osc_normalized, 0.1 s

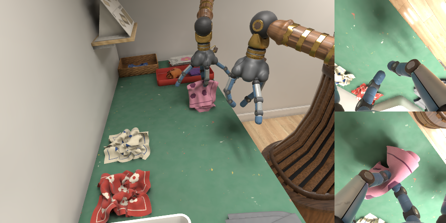R 653 -73 144, 0 0 -100, -2 100 0, 0, tips 0 -11 179, 140 0 160, 0 8 175, -140 0 161. L 579 248 198, 18 0 -98, -98 -2 -18, 15, tips 0 5 177, 140 0 161, 0 -29 179, -140 0 160. Base. Camera 865 964 644, 0 -85 -52, -99 7 -10

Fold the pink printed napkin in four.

[0.006, -0.040, -0.022, 0.000, 0.000, 0.000, 1.00, 0.000, 0.000, 0.000, 0.000, 0.000, 0.000, 0.000, 0.000, 0.000, 0.000, 0.000, 0.000, 0.001, 0.004, 0.002, 0.000, 0.005, -0.004, 0.85, 0.000, 0.000, 0.000, 0.000, 0.000, 0.000, 0.000, 0.000, 0.000, 0.000, 0.000, 0.000, 0.000, 0.000, 0.000]
